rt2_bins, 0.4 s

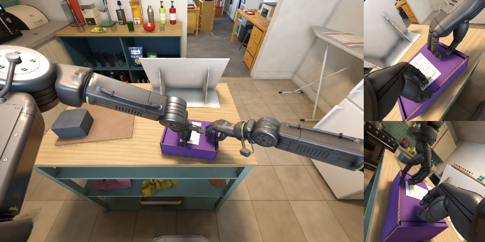R 473 -116 950, 15 33 -93, 59 73 36, 11, tips 13 28 104, 18 52 105, 4 52 105, -11 52 102, -24 54 92. L 451 -18 957, -24 0 -97, -93 28 23, 16, tips 12 -25 105, 17 -54 105, 4 -54 105, -10 -54 102, -23 -56 92. Base. Head 0 47. Camera 132 -1 1413, 68 0 -73, 0 -100 0

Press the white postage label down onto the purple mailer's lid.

0 128 128 128 128 128 128 211 128 127 128 128 128 128 128 128 128 128 128 128 128 128 128 140 126 125 128 128 128 203 128 128 128 128 128 128 128 128 128 128 128 128 128 128 128 128 128 128 128 128
